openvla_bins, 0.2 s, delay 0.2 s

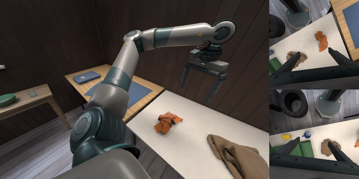R 553 283 88, 0 82 57, -46 -50 73, 128. L 300 13 461, 0 82 57, -45 -50 73, 128. Base. Head 63 34. Camera 665, 0 -82 -57

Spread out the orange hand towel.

128 128 128 128 128 128 255 128 128 128 128 128 128 255 148 129 148 128 128
